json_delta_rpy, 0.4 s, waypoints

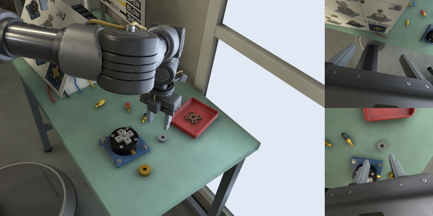R 465 -461 91, 0 0 -100, 34 -94 0, 48. L 315 -33 351, 0 0 -100, 0 -100 0, 110. Camera 53 -922 749, 49 53 -70, 78 -62 7

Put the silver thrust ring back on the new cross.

{"right": {"position": {"x": 18.2, "y": -8.1, "z": -34.4}, "rotation": {"roll": 0.0, "pitch": -0.2, "yaw": 11.8}}, "left": {"position": {"x": 0.2, "y": -0.1, "z": -0.2}, "rotation": {"roll": 0.0, "pitch": 0.1, "yaw": 0.0}}}
